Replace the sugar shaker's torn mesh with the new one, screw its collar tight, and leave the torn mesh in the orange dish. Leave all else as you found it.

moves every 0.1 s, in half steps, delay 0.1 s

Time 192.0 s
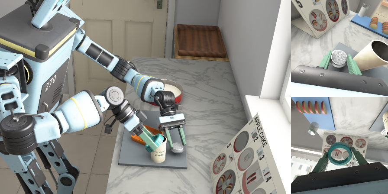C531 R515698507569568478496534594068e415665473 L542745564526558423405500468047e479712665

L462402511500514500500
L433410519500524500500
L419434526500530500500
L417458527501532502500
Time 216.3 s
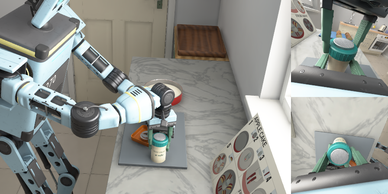C531 R522732555500600500402500480069e455682515 L522742552489520403401500511058e471721656

R499502503500538500500
hold
R500502500
R500502500500512500500
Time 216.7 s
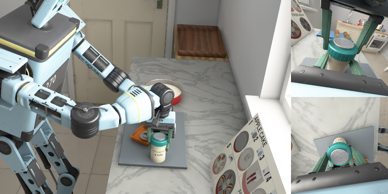C531 R521732556500600500400500505069e455682515 L521742553484521403401500516058e472719654

R500502500500512500531 L508500497500488500540
L508500497500488500540
L503504498502492499533
hold
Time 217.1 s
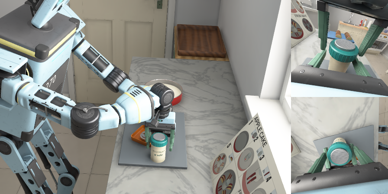C531 R521732556500600500400500509093e455682515 L522742553488521403401500513088e471719655

L500502500
hold
R500496500
R500482500 L501500509
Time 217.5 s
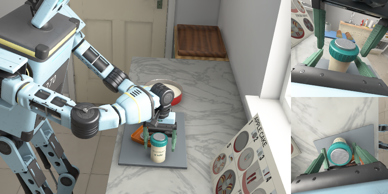C531 R521732556500600500401500511100e455682515 L522742552489521403401500511100e471720655

R500464500 L502498521
R496444498500500493500 L502496532
R488432493499500484500 L505492540
R479440483498500472500 L505488547503500501500
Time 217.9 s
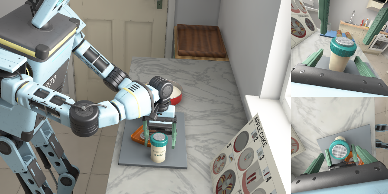C531 R521723555504600500401504511100e455679513 L523742558489522403401500511100e471721659

R470458477499500462500 L504484553507500500500
R463470474499500455500 L505476557512500499500
R462472475496500452500 L506466559518500498500
R460472476496498452500 L507462553522500497500
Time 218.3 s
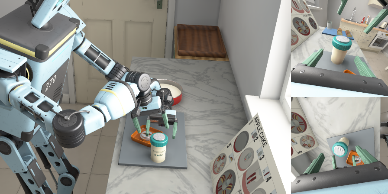C531 R514713550534594498407534511100e445678497 L524737570490528405401500511100e472721671

R460472476498498453500 L506462544522500497500
R464474479498498458500 L504468534518500498500
R469476482497498463500 L502472528516500499500
R477482487498500472500 L503480522512500499500
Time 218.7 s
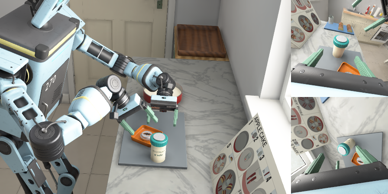C531 R505707545565576497424564509100e431681484 L525729579490543410401500511100e477714682

R486490493499500484500e473498482 L503488515507502500500
R493496497500500493500 L502494506504502499500
R499498498
R500500500500500500500
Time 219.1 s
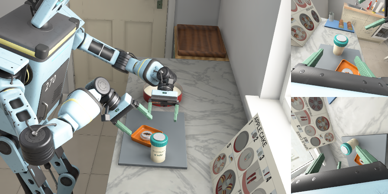C531 R502705543573568496432573509100e424681479 L526726582490547413401500511100e479710685

hold
R500500500
hold
hold
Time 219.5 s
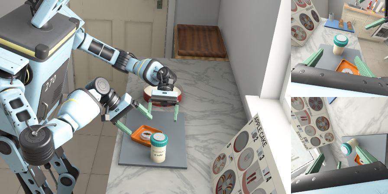C531 R503705543573568496432573509100e424681479 L526726582490547413401500511100e479710685

hold
hold
hold
